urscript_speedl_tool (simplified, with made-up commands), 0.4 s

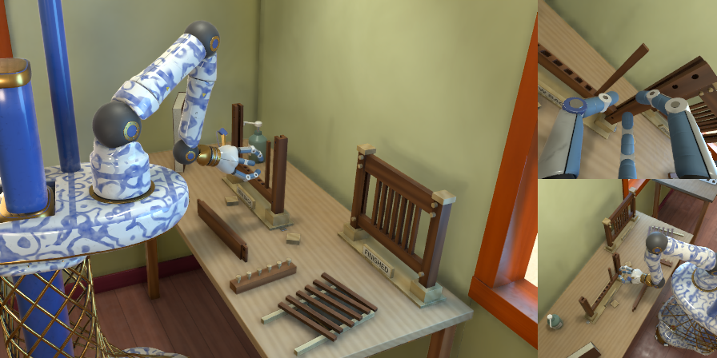R -13 734 1609, 80 35 49, 57 -21 -79, 30, tips 0 -23 146, 20 11 147, -20 12 146. Base. Camera 1635, 2 44 90, 100 -4 0

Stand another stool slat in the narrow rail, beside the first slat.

speedl(in_tool([-0.020, 0.047, -0.051, 0.12, -0.62, -0.37]), a=5)
rq_move(200)
set_thumb([0.000, 0.000, 0.000])
set_index([0.000, 0.000, 0.000])
set_middle([0.000, 0.000, 0.000])
set_base([0.000, 0.000, 0.000])
